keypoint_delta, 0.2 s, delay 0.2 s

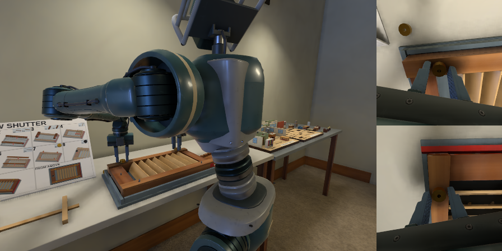R -66 311 954, 0 100 0, 74 0 -67, 31. L -311 311 780, 0 100 0, 96 0 29, 32. Base. Camera 388, 0 19 98, 100 0 0

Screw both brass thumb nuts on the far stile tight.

R500499500481501458519501544 L500500500472500540528500461 B500500500
